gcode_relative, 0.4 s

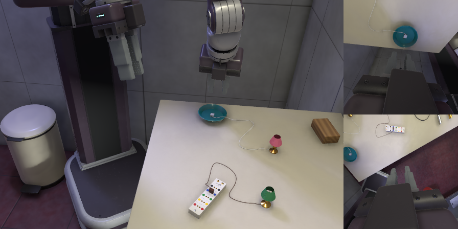R 487 -60 233, 36 5 -93, 60 -77 20, 23. L 418 193 87, -25 19 -95, -62 -79 1, 23. Camera 1012 -239 551, -71 36 -61, 45 89 1

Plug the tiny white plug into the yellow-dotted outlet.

T1 G91 G1 X3.9 Y10.2 Z-16.1 A3.5 B-2.3 C9.3 S22.7
T2 G91 G1 X-0.1 Y-8.7 Z-36.1 A1.0 B1.3 C-3.6 S23.3
